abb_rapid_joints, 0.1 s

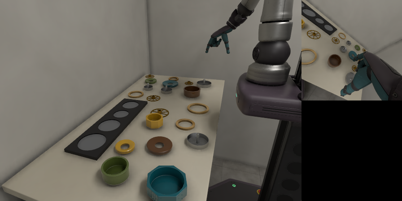R joints 71 8 -2 117 46 53 -101, 270 -304 264, 0 0 -100, 100 0 0, 68, tips 15 -10 124, 15 102 125, 6 44 74, -10 40 68, -21 38 63. Torso joints 728. Base. Camera 191 835 490, 36 -83 -42, -93 -38 -5
MoveAbsJ [71.3,7.5,-2.0,117.3,46.3,53.3,-101.2], vmax, fine, tool0;
g_MoveTo 68.0;
Set_thumb [15.2,-10.3,123.6];
Set_index [15.1,101.7,124.6];
Set_middle [6.5,43.8,74.2];
Set_ring [-9.9,40.0,67.6];
Set_little [-21.3,38.4,62.7];
Set_torso [728.3];
Set_base [0.0,0.0,0.0];

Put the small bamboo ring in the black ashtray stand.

MoveAbsJ [69.0,12.8,-0.7,114.3,48.4,48.1,-98.9], vmax, fine, tool0;
g_MoveTo 49.2;
Set_thumb [15.2,2.7,124.5];
Set_index [15.1,86.7,120.6];
Set_middle [6.6,43.8,73.9];
Set_ring [-9.9,40.4,65.6];
Set_little [-21.2,38.6,59.9];
Set_base [0.0,-0.1,0.0];
